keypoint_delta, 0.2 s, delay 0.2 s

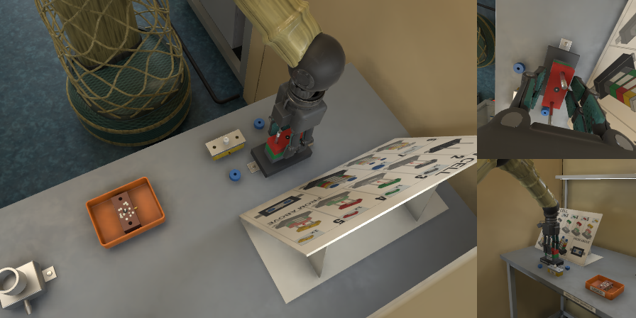R 151 679 383, 0 100 -1, 48 -1 -88, 48. Camera 760, 6 90 44, 100 -7 0

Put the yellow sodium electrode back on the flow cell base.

R499475500
